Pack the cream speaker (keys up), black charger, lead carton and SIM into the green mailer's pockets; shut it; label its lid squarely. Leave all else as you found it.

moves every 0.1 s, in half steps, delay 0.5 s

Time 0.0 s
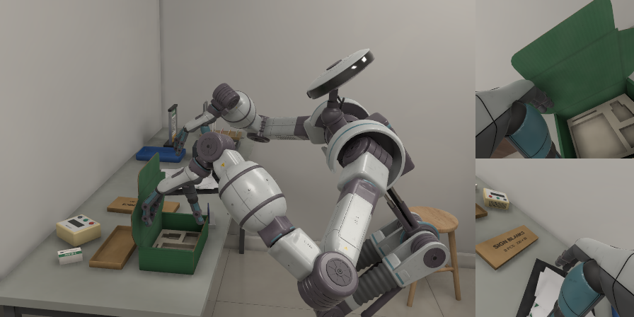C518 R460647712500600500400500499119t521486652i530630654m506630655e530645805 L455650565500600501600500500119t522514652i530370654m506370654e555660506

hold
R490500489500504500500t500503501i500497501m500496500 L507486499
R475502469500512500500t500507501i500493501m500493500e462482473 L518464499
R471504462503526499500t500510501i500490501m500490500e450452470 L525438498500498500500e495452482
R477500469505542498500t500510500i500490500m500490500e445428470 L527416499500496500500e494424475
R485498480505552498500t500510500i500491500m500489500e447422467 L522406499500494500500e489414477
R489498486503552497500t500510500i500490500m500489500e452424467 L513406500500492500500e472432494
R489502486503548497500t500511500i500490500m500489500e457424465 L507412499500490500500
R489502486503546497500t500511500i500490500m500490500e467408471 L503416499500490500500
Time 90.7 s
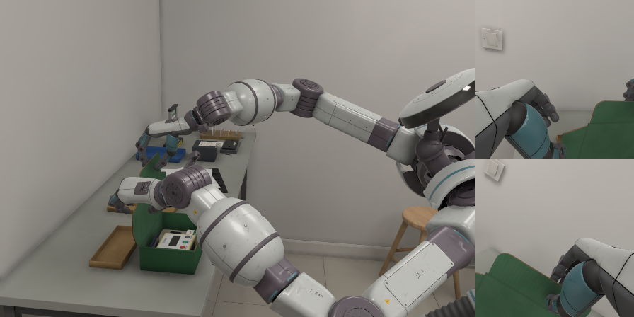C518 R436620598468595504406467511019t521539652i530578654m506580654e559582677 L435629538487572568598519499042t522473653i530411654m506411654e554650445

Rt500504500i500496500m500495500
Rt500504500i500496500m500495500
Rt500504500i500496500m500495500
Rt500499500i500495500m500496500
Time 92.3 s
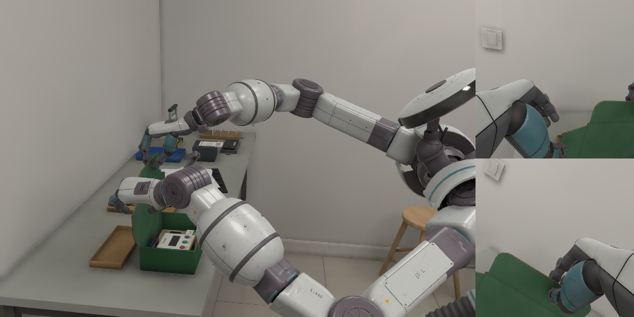C518 R435620598468595504406468511000t523548652i533566654m505566654e559582677 L435629538487572568598519499042t522473653i530411654m506411654e554650445

hold
R502496501
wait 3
R507504499501500512500
R516510499502500523500e514504526
R521510499503500532500
R521512499505500537500
R521514499505500537500
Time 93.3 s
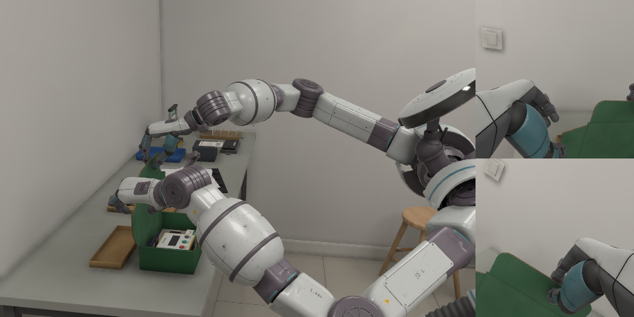C518 R436620598468595504406468511000t522549652i530566654m505567654e559582677 L435629538487572568598519499042t522473653i530411654m506411654e554650445

R521516499505502537500 L497502501
R520518500505502537500e503536521
R518520499504500539500t503528488i499480491m502488494e502536519
R518522499504500539500
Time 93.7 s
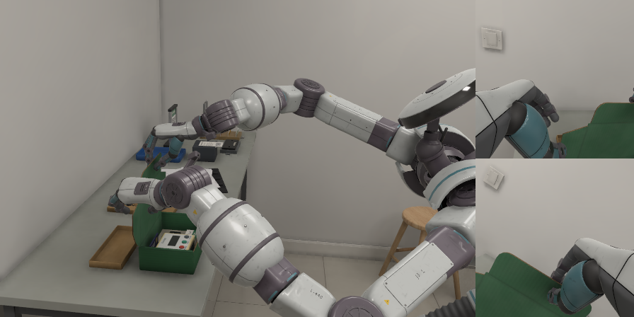C518 R438621598454589505412454510000t522549652i530566654m505567654e561583682 L435629538487572568598519499042t522473653i530411654m506411654e554650445

R518524499505502537500
R515524500505502537500
R513526501504500539500e491550500
R512528503504500539500e489548495
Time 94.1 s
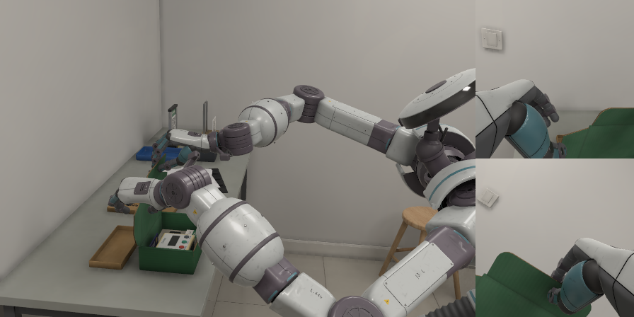C518 R442621597432573508428431508000t522549652i530567654m505567654e563590687 L435629538487572568598519499042t522473653i530411654m506411654e554650445

R510528502505500537500e488550492
R510532502504502530500e490544493
R508534502501502518500
R504534502499500497500
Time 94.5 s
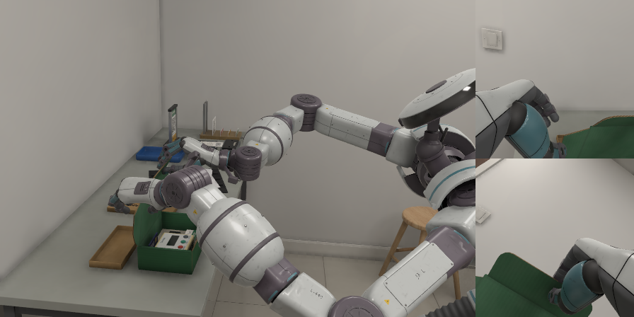C518 R446623596414551510449414505000t520550652i526568654m506567654e562599689 L435629538487572568598519499042t522473653i530411654m506411654e554650445

R499530502499500479500t503520492i503483492m500491495
R501524503497500472500t501507498i501495499m500497499e508484510
R504522502496500470500t500500499i499501501m500501501e507480508
R502520501496500471500t500501499i499502500e507480508
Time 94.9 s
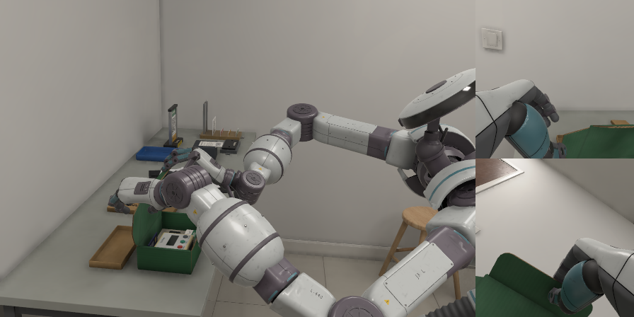C518 R448626596404527511473404503000t520550652i526567654m506567654e560608688 L435629538487572568598519499042t522473653i530411654m506411654e554650445

R502520501497500474500t500502499i499500499
R502520501498500475500i500499499
R502524501498500475500t500500499i500500499m500500499
R499526502498500477500t500497499i500504499m500503498
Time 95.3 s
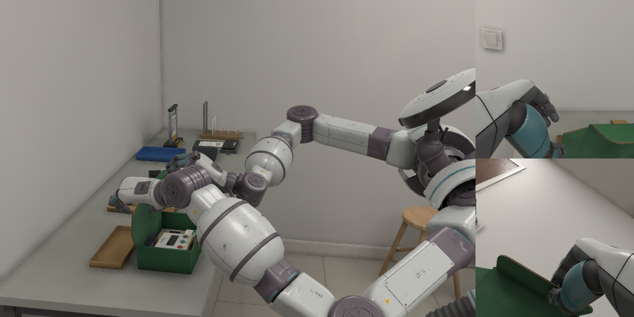C518 R450631596407535510465406504000t521548652i527567654m506567654e561608690 L435629538487572568598519499042t522473653i530411654m506411654e554650445

R497530501497500479500t501500499i501500499m500499497e502492501
R495530502496500480500t501497500i501503500m500500498e502490501
R496530500498500481500t501495500i504504500m500499498
R496530500497500483500t501492500i504507500m500501499
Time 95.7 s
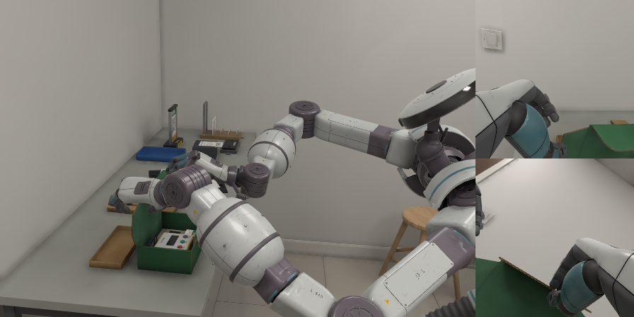C518 R451633596414551509449414505005t520546653i525571655m506573656e562604691 L435628538487572568598519499042t522473653i530411654m506411654e553650445

R497526501496500485500t501495500m500498498
R508508502497500488500t501494500i502505500m500500499
R521486499t500497500i500503500m500501499
R530468496t500495500i500505500m500506500e510474507
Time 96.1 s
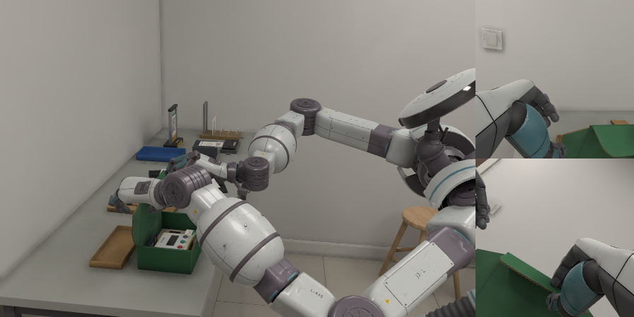C518 R452636596422561509439421506017t520540653i526576654m506580655e563602691 L435629538487572568598519499042t522473653i530411654m506411654e554650445

R537462502t500498500i500503500e516470514
R544464525t500495500i500505500m500506500e531474532
R550474554m500504501e549486556
R552486579i500503500m500501501e566496572
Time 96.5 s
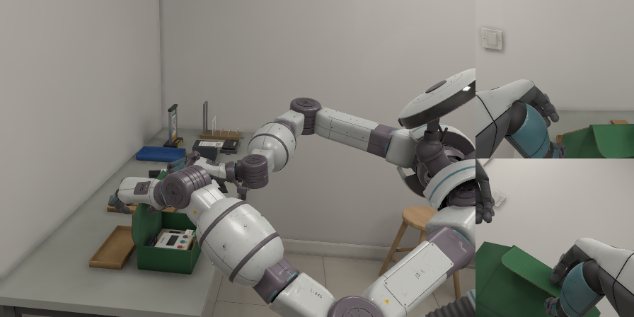C518 R453640596428568508432427508030t522533653i530583654m506583653e563601691 L435629538487572568598519499042t522473653i530411654m506411654e554650445

R545494594t500499501i500501501e576504579
R527500599493496492500e586510582
R505494593483490485500t500501500i500499500m500499500e590508577
R481498579475484477500m500499500e578504560
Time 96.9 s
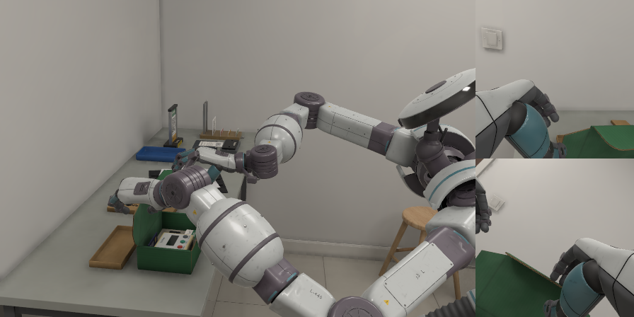C518 R461632597428569508431428508040t521528653i530588654m506589653e567596695 L435629538487572568598519499042t522473653i530411654m506411654e554650445

R460494563470482475500e557496540
R449494553464482472500e537496524
R446496550462484473500e525490514
R447494553461486475500
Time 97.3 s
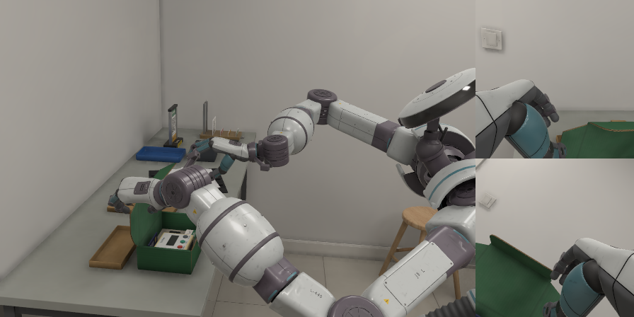C518 R470630616429571506430429509045t521525653i530591655m506591654e583596712 L435628538487572568598519499042t522473653i530411654m506411654e554650445

R450492552460488477500
R451494548462490478500
R453496544463492481500e489508495
R457498540466496482500e486532498
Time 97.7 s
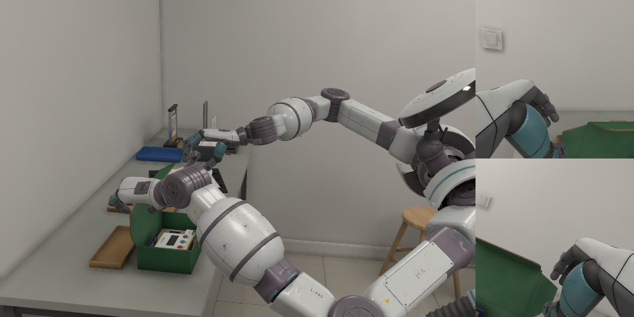C518 R464630629444581482417446513043t521526653i530590655m506590654e595596721 L435629538487572568598519499042t522473653i530411654m506411654e554650445

R463502536472498485500e482536496
R476500524480498491500e485524495
Re493506497
hold
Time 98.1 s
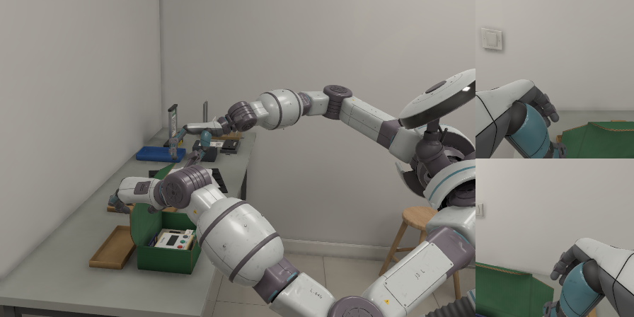C518 R454629639462580454407466517043t521526653i530590655m506590654e597593721 L435629538487572568598519499042t522473653i530411654m506411654e553650445

hold
R500500500500500500500
hold
R498504499t500501500i500498500m500499500 L498502504
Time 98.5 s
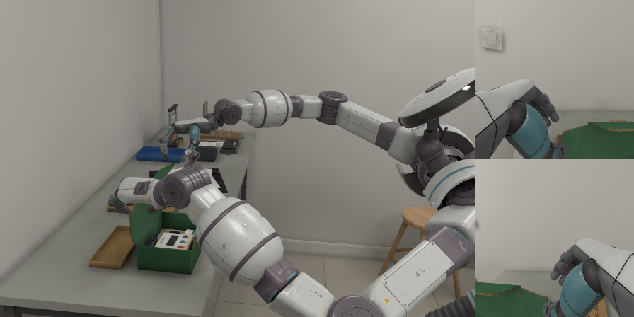C518 R447629645472572437404481520043t521526653i530590655m506590654e593599720 L435629538487572568598519499042t522473653i530411654m506411654e554650445

R493512492501500498500t500502500 L490508511501502498500t500499500i500501500
R485522484500502496500t501509499i500495499m500497499 L481516522500502496500t500498500m500502500
R478536476500504491500t500502500i500498500m500497500 L470524537501504494500t500497500m500501500
R473542472498504490500t500502500i500498500m500499500 L463530547499504493500t500490498i500505499m500503499
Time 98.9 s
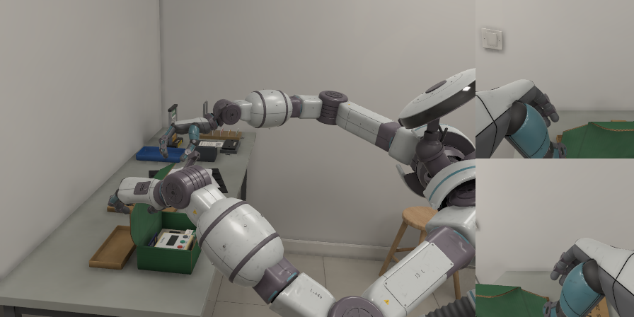C518 R447628645472572436404481520043t521526653i530590655m506590654e593599720 L435629538487572568598519499042t522473653i530411654m506411654e554650445

R475540473499504493500t500510498i500492499m500496500 L468530545499502493500t500498500i500503500m500503500
R482534476t499501500i500498500m500498500 L478528538t500497500i500504500m500504500
R489528475t499501501i500497501m500496501 L490526531500500500500m500504501
R492524479500500500500t500499502i500498501m500496501e485496489 L497526525500500500500t500497500i500504500m500504500
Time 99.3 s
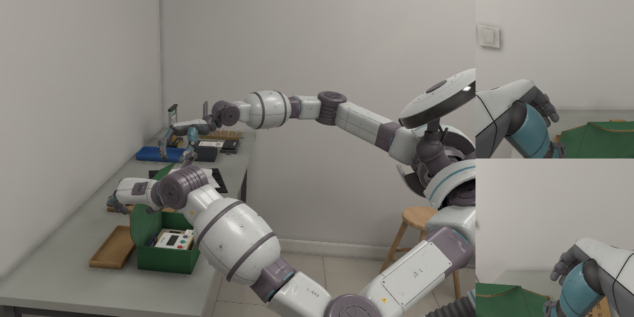C518 R446631644473572436404482521038t522529653i530587654m506588654e591599718 L433630540489572568598517498040t522472653i530412654m506412654e552650448

R493520481t500502500i500496500m500495500e487496490 L499524522t500497500m500505500e498508508
R493516486t500504499i500496499m500498499 L499518517i500504500
R497508492t501510497i500493498m500496498 L498506508t500499500i500501500m500501500
Rt500500501i500500501m500499500 L501506503t500491498i500505499m500503499
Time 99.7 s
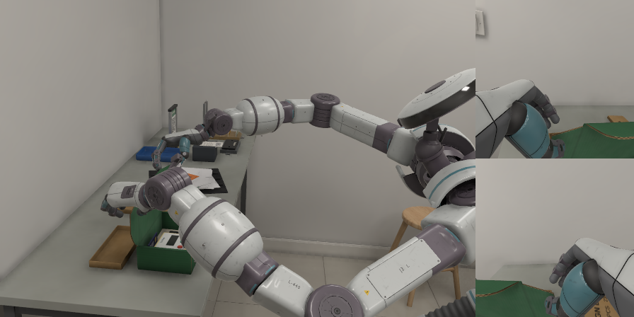C518 R441639638476573436403488523026t522537652i530581654m506584654e585601714 L427637550494573568599512496032t522467653i530415654m506415654e546651457

Rt500500501i499500500 Lt499500500i500500501m500501500
Rt500506499i500496499m500498500 Lt499499501i500503501m500502501
Rt500501500i500497500m500498500 Lt500500501i500503500m500504500
Rt500502501i500498501m500496501 Lt500497501i500506500m500505500
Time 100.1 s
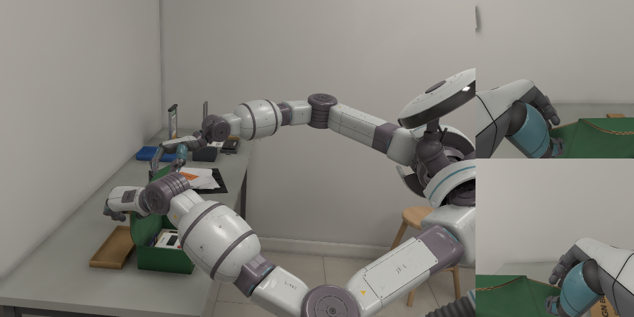C518 R439644634476573436403488523022t522536653i530578654m506580654e582601712 L426641555494573568599512496024t522464653i530420654m506421654e545653460

Rt499501501i500499501m500496501 Lt500495500
Rt500501500i500499500m500499500 Lt500494499i500504499m500502500
Rt501511497i500492498m500496498 Lt501486496i500509497m500505498
Rt500502500i500498500m500498500 Lt502483494i500511496m500506497
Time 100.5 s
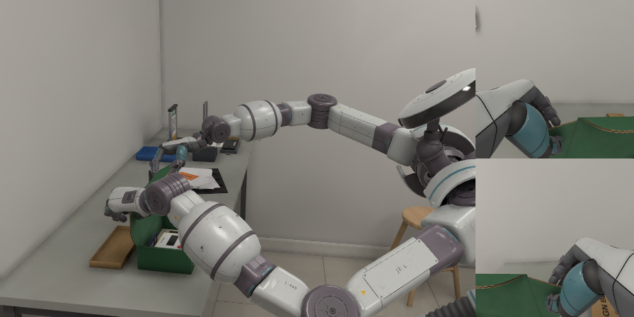C518 R439644633476573436403488523016t522540653i529575654m506578654e582601712 L427642555494573568599512496019t521462653i530422655m506422655e545654460

Rt500502500i500496500m500496500 Lt503478492i500514495m500508497
Rt499495501i500502501m500496501 Lt503477490i499516493m500507497
Rm500495500
Rm500495500 Lt503477490i499516493m501507497
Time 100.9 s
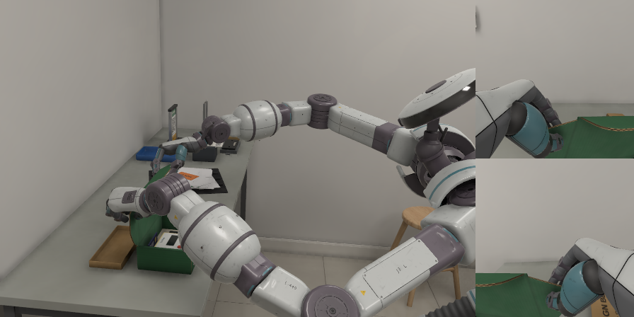C518 R439644633476573436403488523010t521543653i530573655m506574655e582601712 L426642555494573568599512496009t521457653i529428655m506427655e545654460

Rt501506499i500495499m500498499
Rt502518494i500487495m500496497
Rt503528489i499482492m500493495
Rt503526489i499483493m500492496
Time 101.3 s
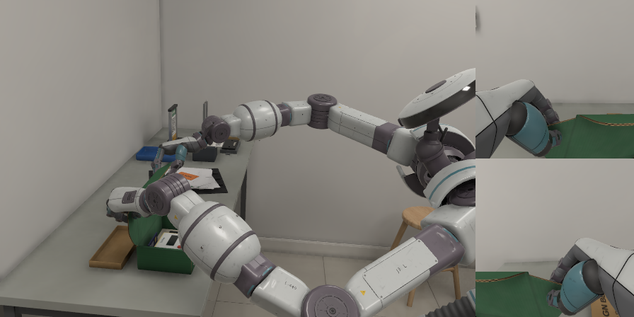C518 R439644634476573436403488523003t522546653i530569655m506570654e582601712 L427642555494573568599512496000t522450651i530432653m506432653e545654460

Ri499483493m501492496
hold
hold
R504504500501512503500 L505504498501490503500
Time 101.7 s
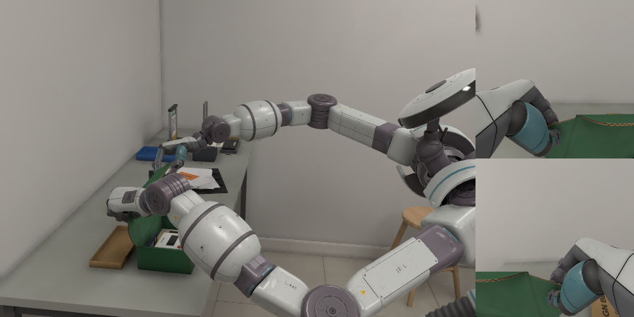C518 R439644633476573436403488523000t522547652i530567654m506566654e582601712 L427642555494573568599512495000t522450651i528432653m507432653e545654460

R510508498502522505500 L512510499499478506500
R515510496502528505500 L516510499499472506500
R515510496502532505500 L515510500499468506500
R511510494502534505500e504524506 L514510504500466504500
R512510492502536505500e496522500 L514510504502464505500e509522500
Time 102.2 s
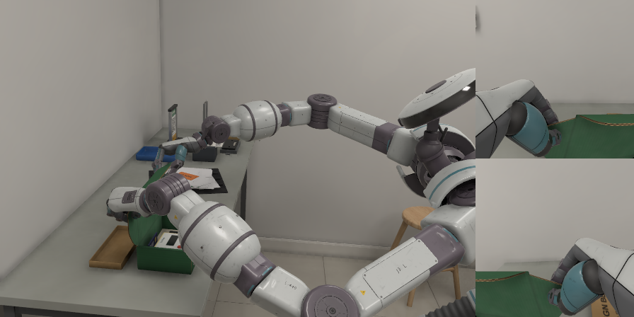C518 R439644633476573436403488523000t521549652i528566654m506566653e582601711 L427642555494573568599512495000t522450651i528432653m507432653e545654460

R513510491499536502500e486516491 L515510505501464503500
R514510489496536498500 L516510508501464498500t503478491m500509496
R513510486495536496500 L517510510503464495500
R514510484496536494500m500488494 L517508510505464494500
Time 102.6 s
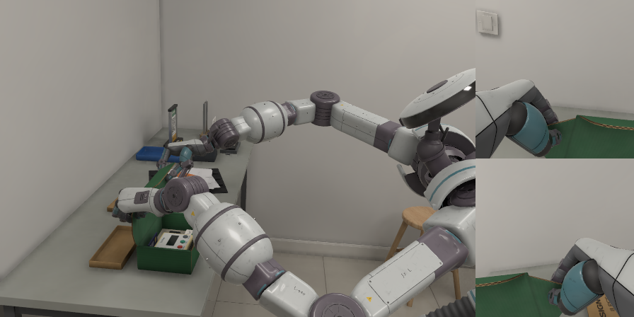C518 R441644633461572443410483541000t521549652i528566654m506567654e584599713 L429642555478572565598517514000t522450651i528433653m507432653e549657457

R513510482494536493500 L516508512506466492500
R512510479489534490500e465492466 L515508516508466488500
R510510478485532489500e466490464 L514506517511468485500e476500546
R506510477485532489500e466490464 L512506517511470485500
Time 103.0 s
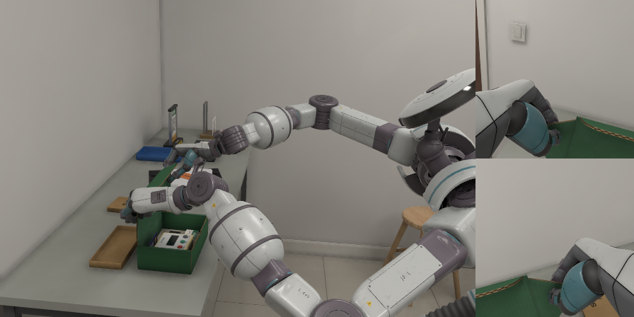C518 R444644632446571455424482563000t520549651i528566654m506569654e583603713 L432643555460571558590519539000t521449651i528433653m507430654e549661458

R505510476483530490500 L511506518513470486500
R506512474479530493500 L514508522517470488500
R504512473478528494500 L513508524520472490500
R505512471478528496500 L512508526521472492500
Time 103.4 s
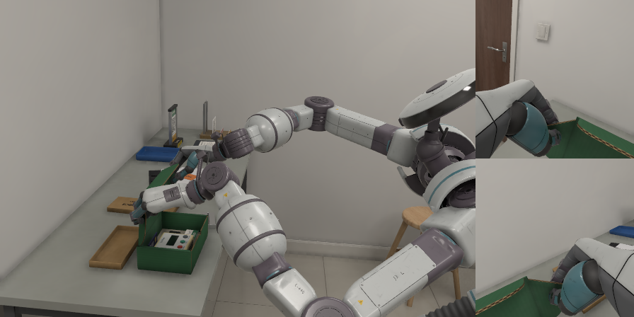C518 R447644630438571466442489581000t520549651i528565653m505569654e577602708 L436643556450571550578511561000t521449651i528433653m506430654e546664466

R503512470478528501500 L511510525522474495500
R500514471478528505500e474514470 L510510527523474498500e494516546
R497512474480524506500i501485493m501492496e475526473 L508508526521476499500
R496512476482520505500e479544479 L505508527518480499500
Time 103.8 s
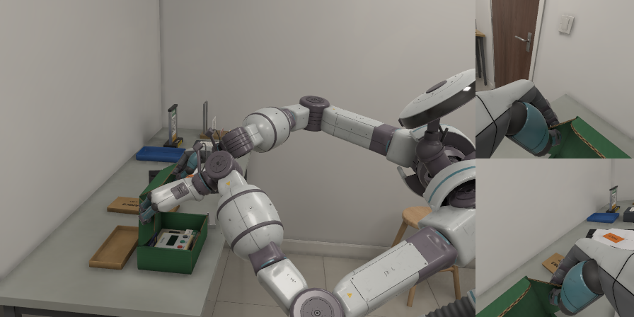C518 R449645626435571471462503592000t520549652i528565653m505568654e571602701 L439643559446571546563497578000t521450651i528433653m506432653e542665475

R506518483488512512500e490558493 L512514521514488509500
R517524486495504524500e503558508 L522522515510498522500
R526530486501498531500e513578519 L530528507508504530500
R529532485502496534500e518614517 L532530506508504535500
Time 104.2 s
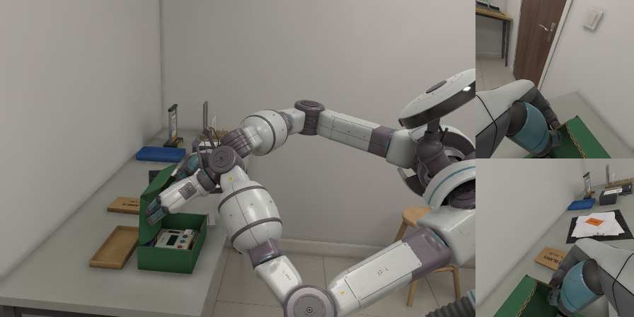C518 R451645621429565475481517597000t521547652i528565653m505566653e566604696 L441644563439565545545482587000t522451652i528432653m506433653e541669485

R526534486503496537500e525636514 L530534507507504536500
R525538489505496537500e530638507 L530538507506504536500
R525540489506494538500e535628505 L527540504506508536500
R523540493509492537500e541610506 L525540503501510536500t501475489m500507497
